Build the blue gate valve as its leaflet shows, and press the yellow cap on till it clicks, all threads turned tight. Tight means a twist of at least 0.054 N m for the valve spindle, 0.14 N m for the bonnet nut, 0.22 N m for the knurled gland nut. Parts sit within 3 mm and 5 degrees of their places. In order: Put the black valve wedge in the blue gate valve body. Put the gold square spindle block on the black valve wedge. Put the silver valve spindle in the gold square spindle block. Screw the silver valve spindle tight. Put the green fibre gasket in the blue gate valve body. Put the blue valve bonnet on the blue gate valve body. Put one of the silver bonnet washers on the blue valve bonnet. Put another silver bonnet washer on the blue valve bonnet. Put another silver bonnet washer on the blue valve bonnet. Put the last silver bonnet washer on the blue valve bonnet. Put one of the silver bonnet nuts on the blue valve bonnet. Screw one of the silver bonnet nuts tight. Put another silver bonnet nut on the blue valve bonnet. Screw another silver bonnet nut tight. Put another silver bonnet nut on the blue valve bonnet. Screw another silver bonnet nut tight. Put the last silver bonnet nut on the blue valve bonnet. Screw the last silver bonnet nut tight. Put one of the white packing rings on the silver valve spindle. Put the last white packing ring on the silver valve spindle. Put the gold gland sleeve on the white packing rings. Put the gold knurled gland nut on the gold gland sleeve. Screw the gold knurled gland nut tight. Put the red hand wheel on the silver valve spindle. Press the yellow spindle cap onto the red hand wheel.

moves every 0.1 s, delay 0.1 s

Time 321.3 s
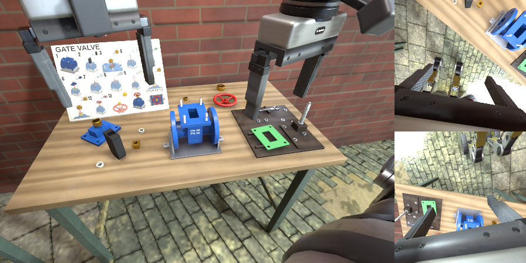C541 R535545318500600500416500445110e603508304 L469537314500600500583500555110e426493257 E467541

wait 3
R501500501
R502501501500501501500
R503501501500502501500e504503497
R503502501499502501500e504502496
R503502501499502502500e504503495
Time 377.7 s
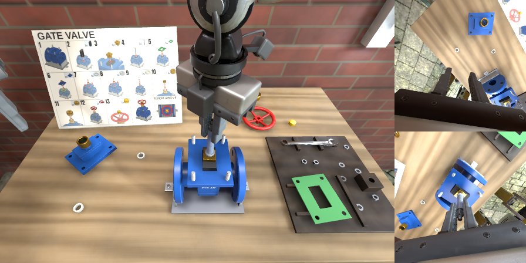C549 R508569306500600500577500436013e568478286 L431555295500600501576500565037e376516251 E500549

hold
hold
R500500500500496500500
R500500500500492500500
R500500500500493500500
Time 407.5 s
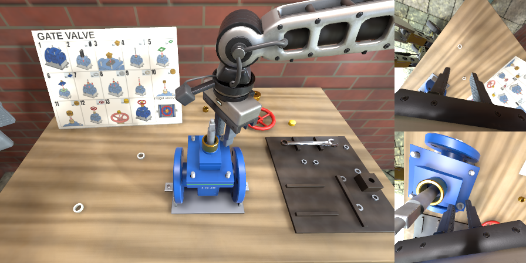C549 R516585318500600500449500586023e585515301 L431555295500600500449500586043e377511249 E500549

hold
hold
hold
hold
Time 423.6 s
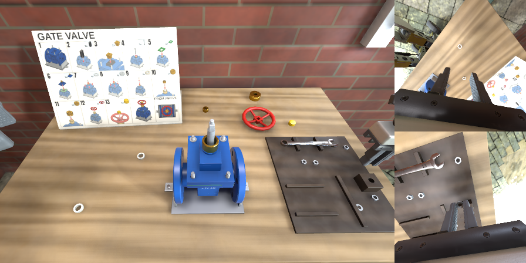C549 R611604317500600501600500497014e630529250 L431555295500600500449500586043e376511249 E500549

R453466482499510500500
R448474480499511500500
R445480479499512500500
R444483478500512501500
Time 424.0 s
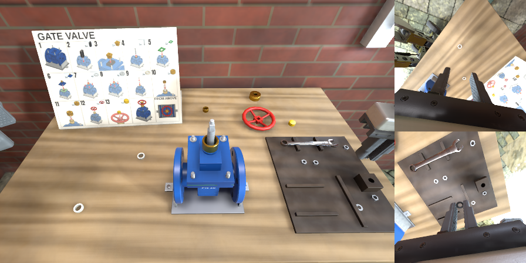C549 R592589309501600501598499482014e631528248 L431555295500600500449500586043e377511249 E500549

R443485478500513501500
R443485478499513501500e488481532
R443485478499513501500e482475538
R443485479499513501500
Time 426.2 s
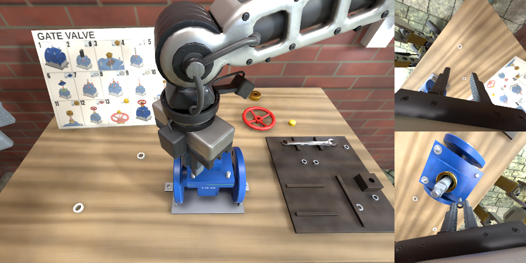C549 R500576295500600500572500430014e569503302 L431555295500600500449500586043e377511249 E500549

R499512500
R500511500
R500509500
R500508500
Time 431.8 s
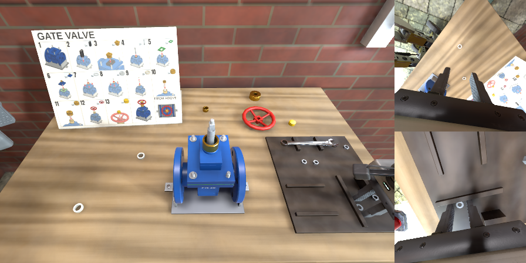C549 R602620293500600500499500600027e632533236 L431555295500600500449500586043e377511249 E500549

R500501500
R500501500499500500484
hold
hold
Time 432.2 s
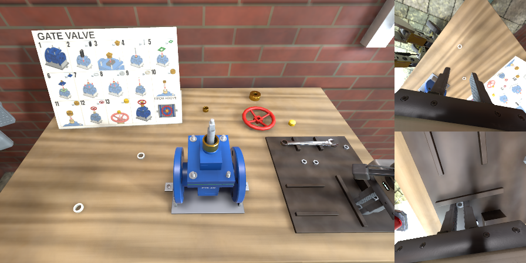C549 R602620293500600500499500600014e632533236 L431555295500600500449500586043e377511249 E500549

hold
hold
hold
R499489500
R496476500500502500500
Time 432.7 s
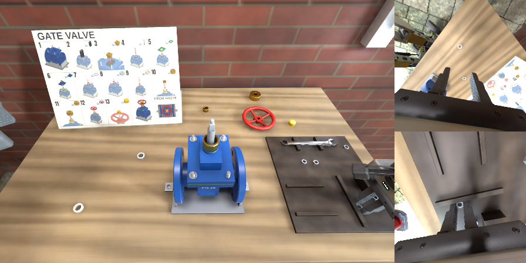C549 R602620293500600499499501600014e632533236 L431555295500600500449500586043e377511249 E500549

R484464500500508500500
R471458500500515500500
R459460501500521500500
R450467502500524500500
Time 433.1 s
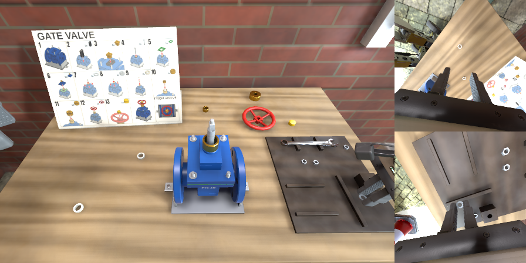C549 R596606293500600500510500599014e632532234 L431555295500600500449500586043e377511249 E500549

R445475502500526500500e496490544 Le500500500
R443479502499529501500e491484552
R442481502500531501500e486482557
R442482501500531500500e476482562
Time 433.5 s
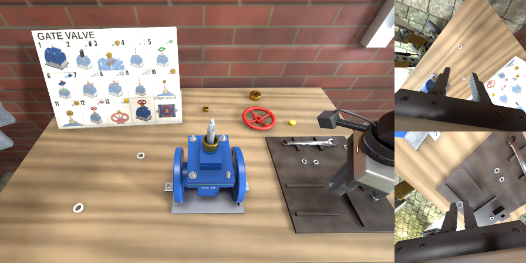C549 R573594294500600500547500588014e630528251 L431555295500600500449500586043e377511249 E500549

R442482501500530500500e469482562
R442482502500530501500e462480558
R441482502500528501500
R442482502500526501500
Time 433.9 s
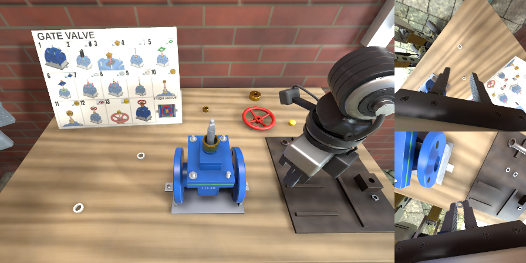C549 R548586294501600500580499560014e617520278 L431555295500600500449500586043e377511249 E500549

R444482501500522501500
R448484501500517501500e451483531
R459488501500510501500
R473492501
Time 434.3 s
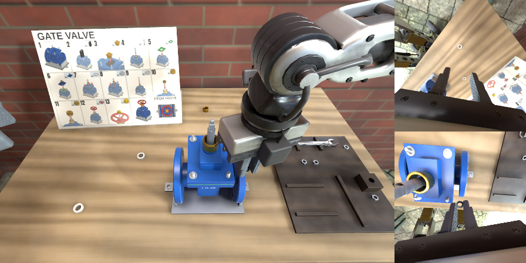C549 R522578295500600500596500529014e595512295 L431555295500600500449500586043e377511249 E500549

R487495501
hold
R500500500
hold
R500501500
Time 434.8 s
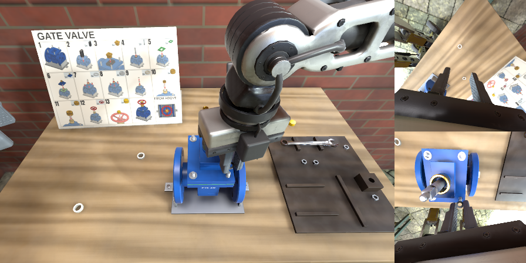C549 R517576295499600500596501528014e588510299 L431555295500600500449500586043e377511249 E500549

R500505500
R500509499
R501511499
R501512500
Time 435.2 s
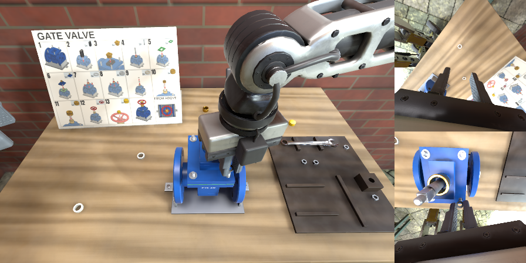C549 R517579294499600500596501528014e588511299 L431555295500600500449500586043e377511249 E500549

R500510500
R500508500
R500508500
R500508500
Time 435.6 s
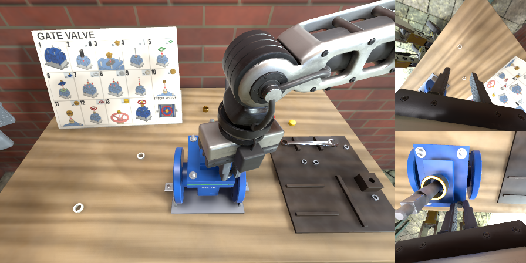C549 R517583295500600500596500528014e588513300 L431555295500600500449500586043e377511249 E500549

R500505500
hold
hold
hold
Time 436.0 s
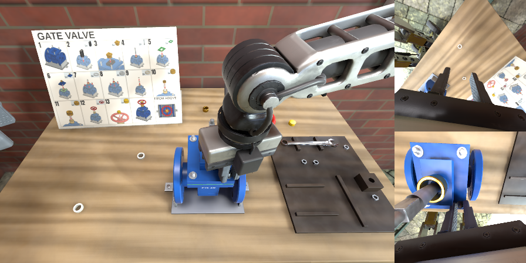C549 R517585295499600500596501528014e587515300 L431555295500600500449500586043e377511249 E500549

hold
hold
hold
hold
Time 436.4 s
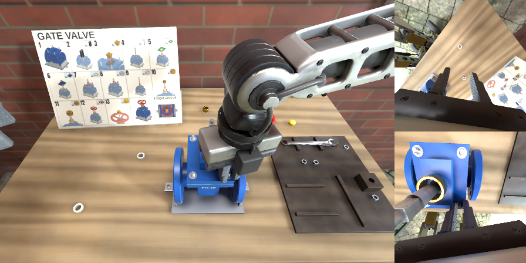C549 R517585295499600500596501528014e587515300 L431555295500600500449500586043e377511249 E500549

R500500500500500500510
R500500500500500500509
hold
hold
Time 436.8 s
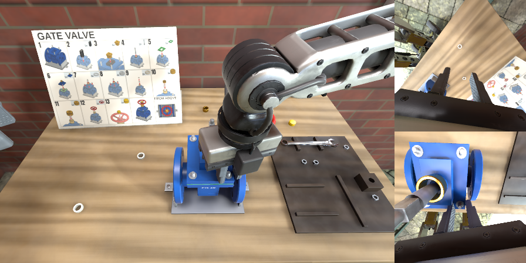C549 R517585295499600500596501528023e587515300 L431555295500600500449500586043e377511249 E500549

hold
hold
hold
hold
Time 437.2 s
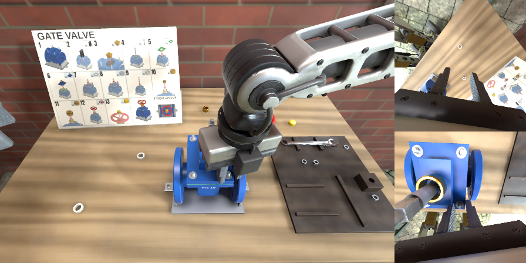C549 R517585295499600500596501528023e587515300 L431555295500600500449500586043e377511249 E500549

hold
hold
hold
hold
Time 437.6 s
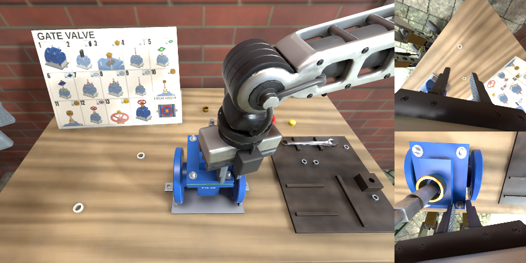C549 R517585295499600500596501528023e587515300 L431555295500600500449500586043e377511249 E500549

hold
hold
hold
hold
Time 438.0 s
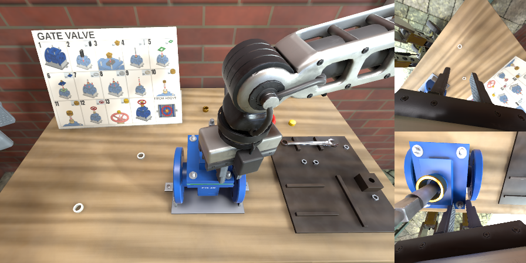C549 R517585295499600500596501528023e587515300 L431555295500600500449500586043e377511249 E500549

hold
hold
hold
hold
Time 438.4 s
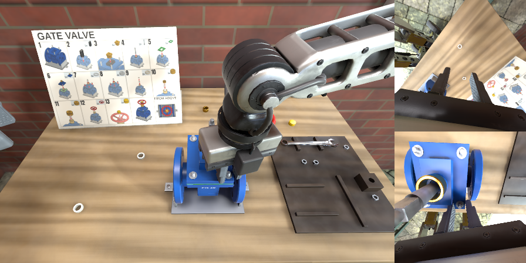C549 R517585295499600500596501528023e587515300 L431555295500600500449500586043e377511249 E500549

hold
hold
hold
hold
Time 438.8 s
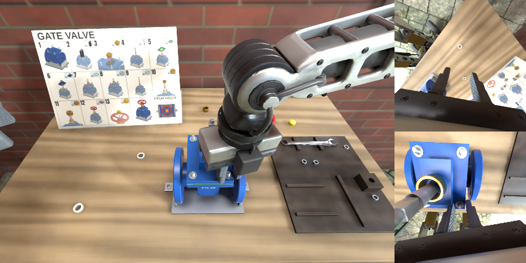C549 R517585295499600500596501528023e587515300 L431555295500600500449500586043e377511249 E500549

hold
hold
hold
hold
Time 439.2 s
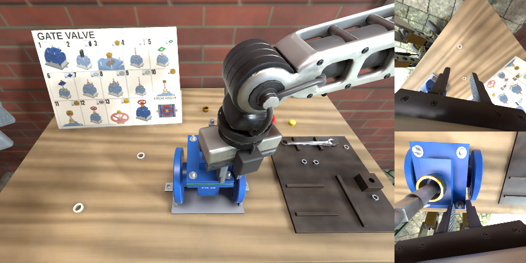C549 R517585295499600500596501528023e587515300 L431555295500600500449500586043e377511249 E500549

hold
hold
hold
hold
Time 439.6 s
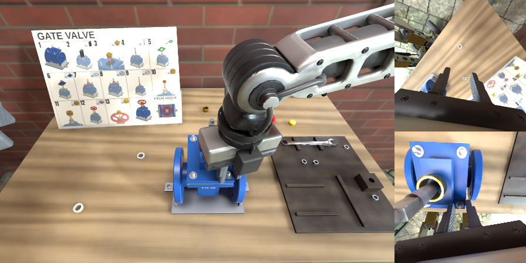C549 R517585295499600500596501528023e587515300 L431555295500600500449500586043e377511249 E500549

hold
hold
hold
hold
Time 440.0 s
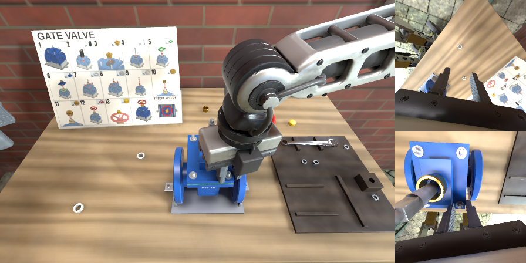C549 R517585295499600500596501528023e587515300 L431555295500600500449500586043e377511249 E500549

hold
hold
hold
hold
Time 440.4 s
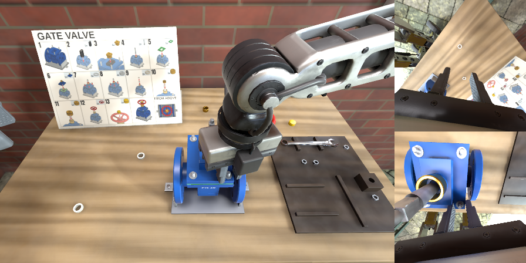C549 R517585295499600500596501528023e587515300 L431555295500600500449500586043e377511249 E500549

hold
hold
hold
hold
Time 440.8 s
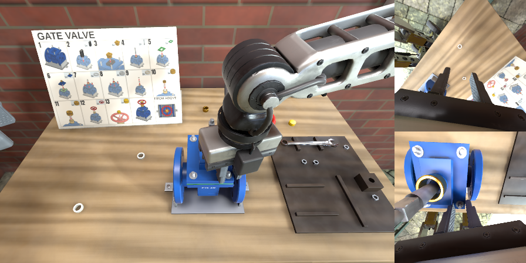C549 R517585295499600500596501528023e587515300 L431555295500600500449500586043e377511249 E500549

hold
hold
hold
hold
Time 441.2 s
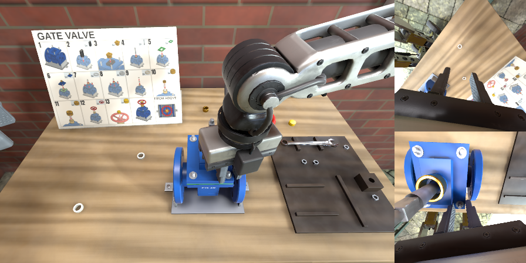C549 R517585295499600500596501528023e587515300 L431555295500600500449500586043e377511249 E500549

hold
hold
hold
hold
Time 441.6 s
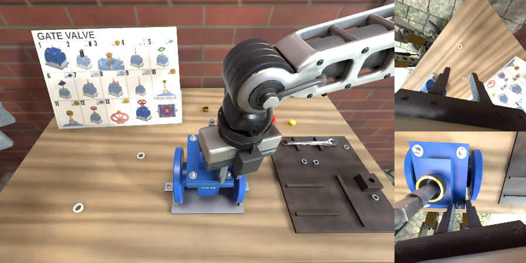C549 R517585295499600500596501528023e587515300 L431555295500600500449500586043e377511249 E500549

hold
hold
hold
hold
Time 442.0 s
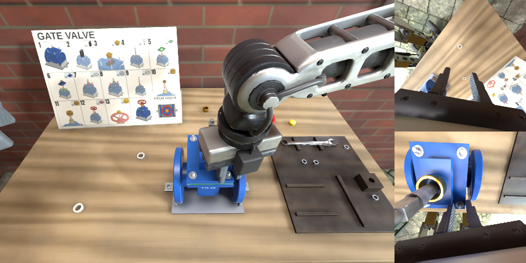C549 R517585295499600500596501528023e587515300 L431555295500600500449500586043e377511249 E500549

hold
hold
hold
hold
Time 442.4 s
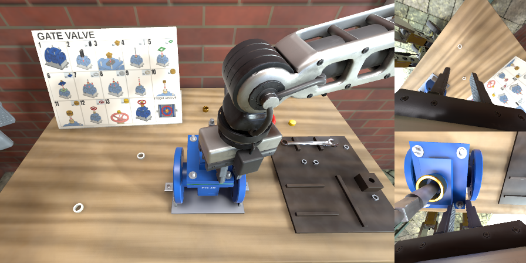C549 R517585295499600500596501528023e587515300 L431555295500600500449500586043e377511249 E500549

hold
hold
hold
hold
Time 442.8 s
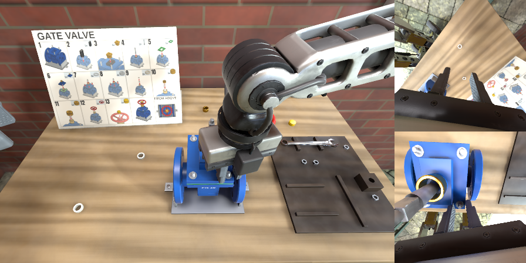C549 R517585295499600500596501528023e587515300 L431555295500600500449500586043e377511249 E500549

hold
hold
hold
hold
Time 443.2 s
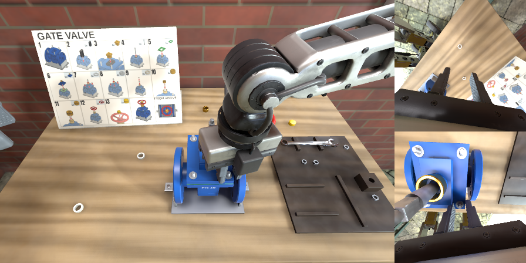C549 R517585295499600500596501528023e587515300 L431555295500600500449500586043e377511249 E500549

hold
hold
hold
hold
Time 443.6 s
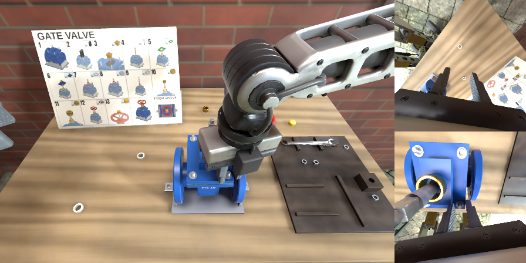C549 R517585295499600500596501528023e587515300 L431555295500600500449500586043e377511249 E500549

hold
hold
hold
R504491502500499500500
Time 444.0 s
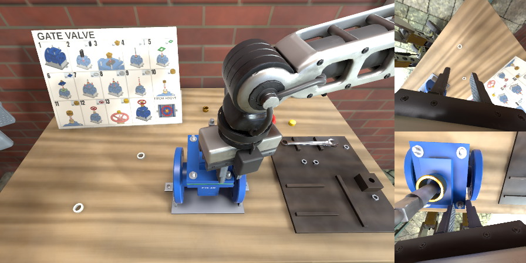C549 R517585295499600500596501528023e587515300 L431555295500600500449500586043e377511249 E500549

R510484505500495500500
R526487513500486500500
R542496520500476500500
R550507524500467500500e543511472
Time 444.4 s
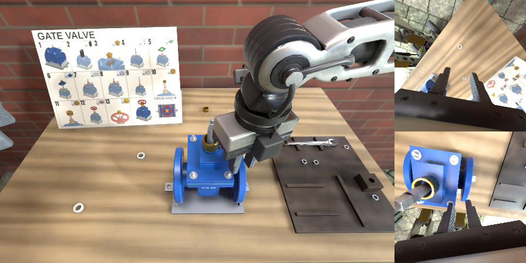C549 R522580297500600500593500537023e594514297 L431555295500600500449500586043e377511249 E500549

R550515524500461499500
R549520524501457499500
R549523524500455500500
R548524523500454500500
